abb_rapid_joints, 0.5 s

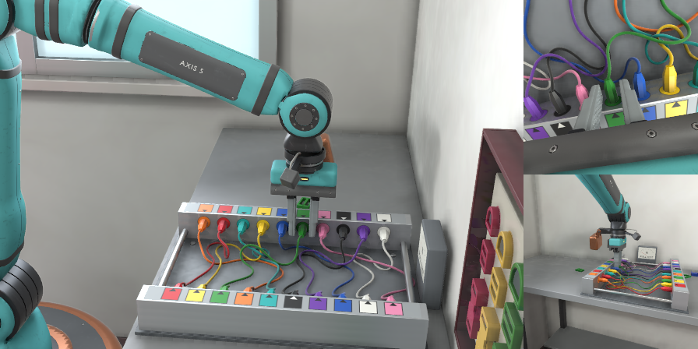R joints 2 3 108 0 69 -92, 667 -21 50, 0 -1 -100, -100 0 0, 24. Camera 712 -1121 651, -10 91 -41, 99 11 0
MoveAbsJ [1.9,3.0,108.1,-0.4,68.7,-91.6], vmax, fine, tool0;
g_MoveTo 24.3;

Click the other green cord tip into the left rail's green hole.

MoveAbsJ [3.4,1.3,101.6,0.2,76.8,-93.3], vmax, fine, tool0;
g_MoveTo 51.2;
